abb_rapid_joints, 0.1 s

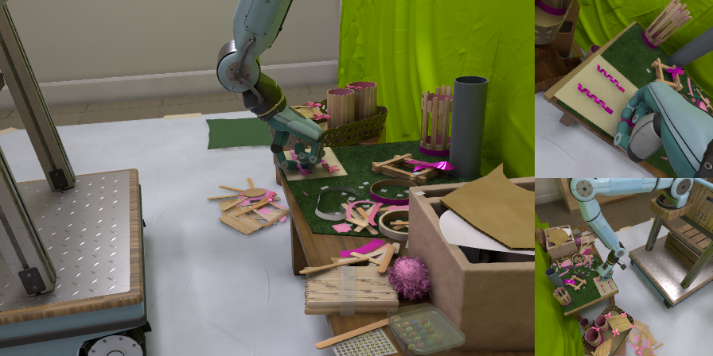R joints 12 79 6 126 -2 -58 -13, 681 -72 -2, -6 -1 -100, 100 2 -6, 0, tips 18 37 106, 19 56 107, 6 43 70, -10 40 62, -21 39 56. Torso joints 323. Camera 429 -1150 458, 16 91 -39, 98 -20 -5
MoveAbsJ [12.5,79.0,6.0,125.9,-2.0,-57.7,-12.7], vmax, fine, tool0;
g_MoveTo 0.0;
Set_thumb [18.0,36.6,105.6];
Set_index [19.0,55.6,107.5];
Set_middle [6.4,43.4,70.1];
Set_ring [-9.7,39.9,61.9];
Set_little [-20.7,39.0,56.2];
Set_torso [323.3];

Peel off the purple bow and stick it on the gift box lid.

MoveAbsJ [12.1,77.4,6.0,125.0,-1.0,-51.3,-12.6], vmax, fine, tool0;
Set_thumb [18.5,39.9,104.1];
Set_index [19.6,52.5,105.8];
Set_middle [6.4,43.4,67.1];
Set_ring [-9.7,39.9,58.9];
Set_little [-19.9,39.0,54.2];
